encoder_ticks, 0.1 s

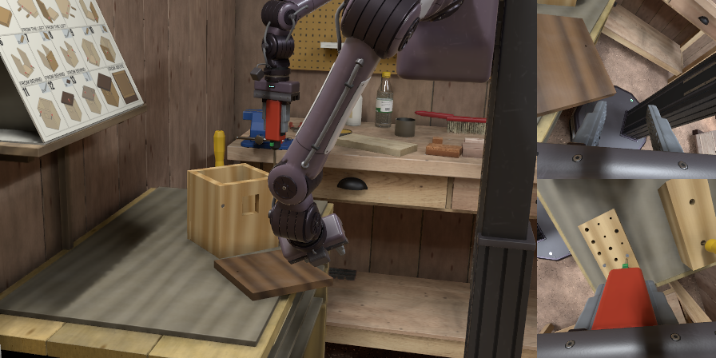R joints 103 48 -122 104 -66 3 -109, 461 -245 237, 0 0 -100, 96 -29 0, 42. L joints 58 80 -122 95 -25 46 33, 226 290 107, -12 -81 -57, -90 -15 42, 46. Torso joints 919. Base. Camera 19 1569 595, 24 -94 -26, -97 -25 2
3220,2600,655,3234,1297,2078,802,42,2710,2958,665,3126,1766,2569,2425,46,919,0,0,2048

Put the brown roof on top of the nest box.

3221,2600,655,3235,1296,2078,803,32,2595,2918,694,3042,1908,2690,2575,46,919,0,0,2048
